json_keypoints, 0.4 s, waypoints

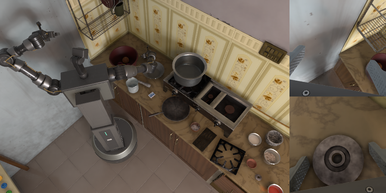R 624 -580 816, 67 4 -74, 7 -100 0, 104. L 422 193 1515, 74 -10 -66, -14 -99 0, 110. Base. Camera -1011 -311 2692, 51 -6 -86, -22 -97 -6
{"right": {"points": [543.2, -585.7, 904.7, 619.4, -518.4, 815.6, 628.0, -642.4, 816.0]}, "left": {"points": [332.8, 205.7, 1595.1, 412.6, 128.9, 1515.3, 430.8, 257.6, 1515.5]}, "base": [0.0, 0.0, 0.000]}

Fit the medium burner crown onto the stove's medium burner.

{"right": {"points": [542.9, -584.7, 904.5, 619.2, -520.1, 815.3, 627.4, -639.0, 815.8]}, "left": {"points": [333.3, 205.7, 1594.9, 413.0, 128.9, 1515.1, 431.2, 257.6, 1515.3]}}
